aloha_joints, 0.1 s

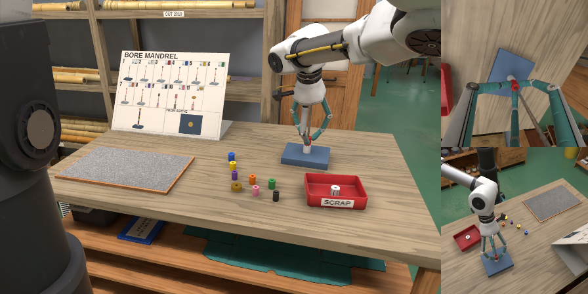R joints 38 45 -61 81 39 -63 59, 648 -385 828, 32 -12 -94, 88 -32 34, 15, tips 0 -14 197, 13 8 199, -11 7 199. Torso joints 527. Camera -212 -249 1210, 89 12 -43, 13 -99 -2
[0.668, 0.779, -1.067, 1.421, 0.683, -1.103, 1.021, 0.09, 0.000, -0.014, 0.197, 0.013, 0.008, 0.199, -0.011, 0.007, 0.199, 0.527]

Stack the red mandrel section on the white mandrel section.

[0.665, 0.777, -1.066, 1.418, 0.677, -1.099, 1.032, 0.00, 0.000, -0.007, 0.196, -0.004, 0.000, 0.192, 0.004, 0.000, 0.193, 0.527]
